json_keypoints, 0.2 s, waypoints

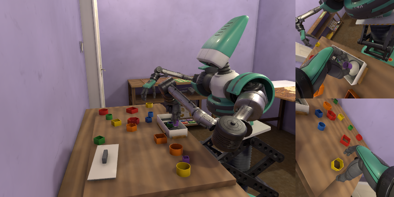R 398 -475 912, 1 0 -100, 87 49 1, 83, tips 15 -2 124, 24 96 126, 6 96 125, -10 41 66, -22 39 60. L 367 44 920, -1 1 -100, 50 87 1, 20, tips 15 -28 124, 24 -63 125, 7 -63 125, -10 -43 56, -22 -42 51. Base. Camera 681 980 1282, -18 -95 -24, -98 19 -3
{"right": {"points": [396.6, -474.1, 1032.3, 353.1, -500.0, 911.9, 443.2, -449.4, 912.8], "thumb": [14.7, -2.4, 124.5], "index": [24.2, 95.8, 125.6], "middle": [6.1, 96.1, 125.4], "ring": [-10.0, 40.7, 65.6], "little": [-21.6, 39.0, 59.7]}, "left": {"points": [367.8, 42.6, 1039.5, 376.6, 61.4, 919.6, 356.5, 26.6, 919.4], "thumb": [14.9, -27.6, 124.0], "index": [23.8, -62.9, 125.1], "middle": [6.6, -62.6, 124.9], "ring": [-10.5, -42.5, 55.8], "little": [-22.0, -41.7, 50.5]}, "base": [0.0, 0.0, 0.000]}

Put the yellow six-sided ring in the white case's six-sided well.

{"right": {"points": [400.1, -468.2, 1002.0, 371.5, -486.4, 881.8, 431.9, -452.3, 882.2], "thumb": [14.8, 15.2, 124.6], "index": [23.5, 77.6, 125.6], "middle": [6.1, 76.7, 125.4], "ring": [-10.0, 40.6, 65.5], "little": [-21.2, 39.0, 59.4]}, "left": {"points": [368.5, 41.9, 1017.9, 373.6, 54.3, 898.0, 360.8, 32.2, 897.9], "thumb": [15.8, -38.6, 121.4], "index": [23.0, -58.4, 123.8], "middle": [5.6, -58.4, 123.0], "ring": [-9.8, -42.0, 56.2], "little": [-21.3, -40.8, 51.0]}, "base": [-0.2, 0.0, 0.000]}
